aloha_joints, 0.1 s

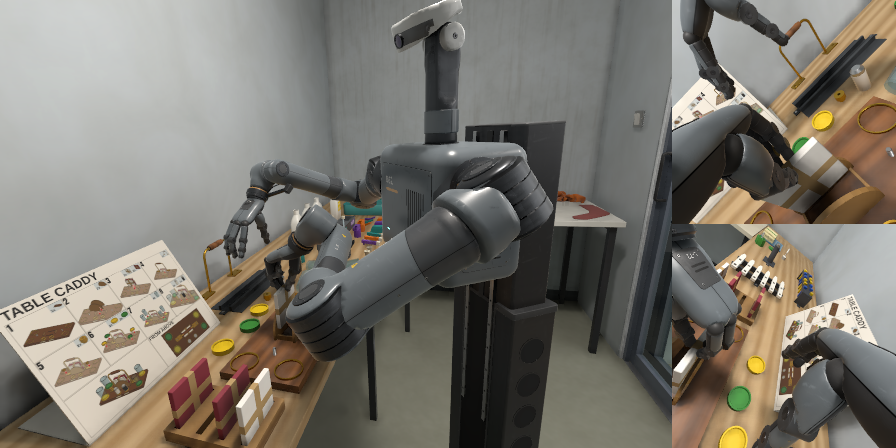R joints -14 66 25 130 90 -77 -18, 439 -347 235, 0 0 -100, 71 71 0, 96, tips 17 -12 122, 29 106 124, 6 107 125, -18 107 121. L joints 62 11 -83 112 19 -80 72, 370 -233 153, 10 -4 -99, -74 66 -10, 7, tips 17 -36 124, 25 -61 124, 6 -57 124, -14 -43 56. Torso joints 683. Base. Camera 419 607 545, -23 -94 -27, -97 25 -6
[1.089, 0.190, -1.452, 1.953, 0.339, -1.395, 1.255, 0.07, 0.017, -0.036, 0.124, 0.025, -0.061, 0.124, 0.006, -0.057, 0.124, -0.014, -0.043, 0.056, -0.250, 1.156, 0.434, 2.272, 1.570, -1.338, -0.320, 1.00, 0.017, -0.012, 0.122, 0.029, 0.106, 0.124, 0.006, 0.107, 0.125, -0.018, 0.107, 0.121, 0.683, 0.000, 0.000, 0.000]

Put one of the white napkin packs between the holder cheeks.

[1.089, 0.190, -1.452, 1.953, 0.338, -1.395, 1.256, 0.00, 0.017, -0.046, 0.120, 0.025, -0.057, 0.123, 0.006, -0.052, 0.123, -0.013, -0.043, 0.056, -0.249, 1.156, 0.434, 2.271, 1.571, -1.338, -0.321, 1.00, 0.017, -0.012, 0.122, 0.029, 0.106, 0.123, 0.006, 0.107, 0.125, -0.018, 0.107, 0.121, 0.683, 0.000, 0.000, 0.000]
